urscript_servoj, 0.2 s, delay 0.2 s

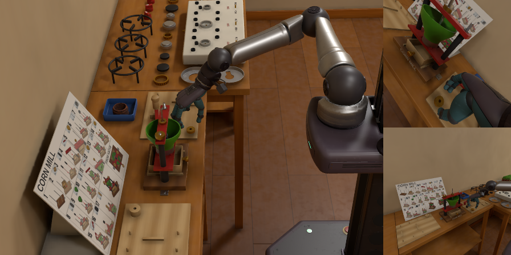R joints 83 88 83 109 -95 46 9, 521 -144 55, 0 0 -100, 94 34 0, 45, tips 15 17 124, 24 77 125, 7 77 125, -10 40 66, -21 39 60. Torso joints 676. Base. Camera 390 1398 1279, 6 -78 -63, -100 -4 -5
servoj([1.4425, 1.5285, 1.4534, 1.8969, -1.6641, 0.8022, 0.1522])
rq_move(135)
set_thumb([0.015, 0.017, 0.124])
set_index([0.024, 0.077, 0.125])
set_middle([0.007, 0.077, 0.125])
set_ring([-0.010, 0.040, 0.066])
set_little([-0.021, 0.039, 0.060])
set_torso([0.676])
set_base([0.000, 0.000, 0.0000])

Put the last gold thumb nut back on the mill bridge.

servoj([1.4415, 1.5739, 1.4002, 1.8939, -1.7316, 0.7670, 0.1648])
rq_move(176)
set_thumb([0.015, 0.024, 0.124])
set_index([0.024, 0.069, 0.125])
set_middle([0.007, 0.068, 0.125])
set_little([-0.022, 0.040, 0.059])
set_torso([0.675])
set_base([0.000, 0.000, 0.0002])
